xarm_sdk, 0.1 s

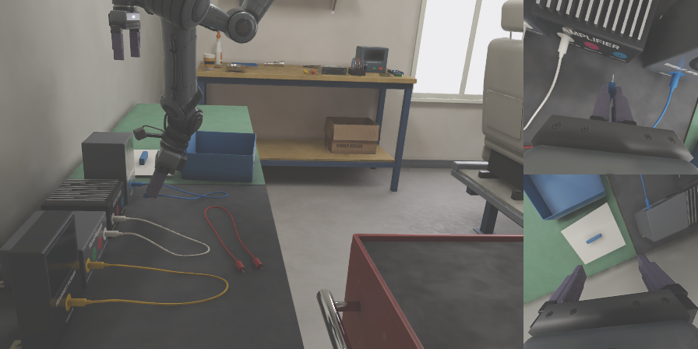R 515 3 375, 0 0 -100, 0 100 0, 94. L 321 284 69, 38 16 -91, 38 -92 0, 11. Base. Camera -149 1301 511, 17 -93 -33, -98 -20 4
right.set_servo_cartesian([515.3, 3.1, 375.1, -180.0, 0.0, 180.0])
right.set_gripper_position(850)
left.set_servo_cartesian([321.5, 284.5, 69.1, 180.0, -24.0, 22.6])
left.set_gripper_position(100)
base.move(0.0, 0.0, 0.0)

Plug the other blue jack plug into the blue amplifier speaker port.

left.set_servo_cartesian([331.3, 287.6, 56.6, 180.0, -24.1, 17.5])
left.set_gripper_position(4)
base.move(0.1, 0.0, 0.0)
